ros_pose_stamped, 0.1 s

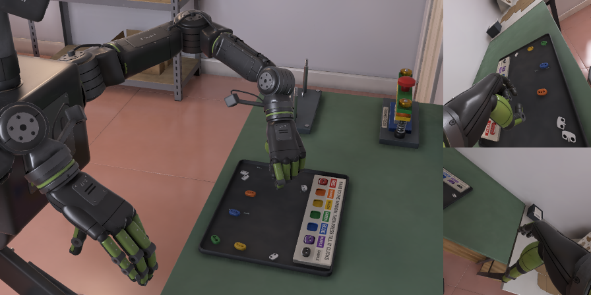R 383 -273 211, 0 0 -100, 100 0 0, 96, tips 15 -12 123, 21 106 124, 4 106 125, -13 107 122, -28 104 102. L 496 239 30, 3 -2 -100, -46 89 -3, 9, tips 18 -30 107, 18 -64 108, 6 -43 74, -9 -40 66, -21 -39 60. Base. Camera 745 -843 789, -28 81 -52, 94 33 0
right_pose: {position: {x: 0.3835, y: -0.2733, z: 0.2114}, orientation: {x: 0.707, y: 0.707, z: 0.000, w: 0.002}}
right_gripper: {position: 0.0960}
right_thumb: {thumb_x: 0.0149, thumb_y: -0.0120, thumb_z: 0.1231}
right_index: {index_x: 0.0211, index_y: 0.1056, index_z: 0.1242}
right_middle: {middle_x: 0.0040, middle_y: 0.1063, middle_z: 0.1253}
right_ring: {ring_x: -0.0125, ring_y: 0.1067, ring_z: 0.1216}
right_little: {little_x: -0.0281, little_y: 0.1044, little_z: 0.1022}
left_pose: {position: {x: 0.4956, y: 0.2393, z: 0.0299}, orientation: {x: -0.235, y: 0.972, z: -0.013, w: 0.010}}
left_gripper: {position: 0.0090}
left_thumb: {thumb_x: 0.0175, thumb_y: -0.0297, thumb_z: 0.1069}
left_index: {index_x: 0.0180, index_y: -0.0641, index_z: 0.1081}
left_middle: {middle_x: 0.0065, middle_y: -0.0432, middle_z: 0.0741}
left_ring: {ring_x: -0.0095, ring_y: -0.0403, ring_z: 0.0659}
left_little: {little_x: -0.0210, little_y: -0.0391, little_z: 0.0599}
base: {forward: 0.0000, left: 0.0000, turn_left: 0.000}

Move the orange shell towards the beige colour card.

right_pose: {position: {x: 0.3835, y: -0.2733, z: 0.2115}, orientation: {x: 0.707, y: 0.708, z: 0.001, w: 0.003}}
left_pose: {position: {x: 0.4753, y: 0.2234, z: 0.0204}, orientation: {x: -0.096, y: 0.995, z: -0.014, w: 0.008}}
left_gripper: {position: 0.0088}
left_thumb: {thumb_x: 0.0176, thumb_y: -0.0297, thumb_z: 0.1069}
left_index: {index_x: 0.0179, index_y: -0.0634, index_z: 0.1083}
left_ring: {ring_x: -0.0095, ring_y: -0.0399, ring_z: 0.0652}
left_little: {little_x: -0.0208, little_y: -0.0391, little_z: 0.0601}
base: {forward: -0.0001, left: -0.0001, turn_left: 0.000}
